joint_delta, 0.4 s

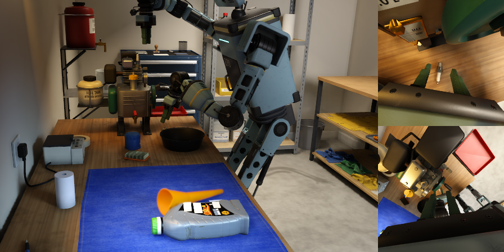R joints 140 9 -101 68 -60 96 93, 520 -32 1197, -1 0 -100, -58 -82 0, 26. L joints 42 15 -38 115 23 -102 17, 442 87 846, 29 -17 -94, -49 -87 0, 49. Torso joints 461. Base. Camera 684 1890 1353, -19 -94 -29, -98 19 2

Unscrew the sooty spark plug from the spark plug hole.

R476404443340521485686500 L498500499499500502500500 T501 B500500500
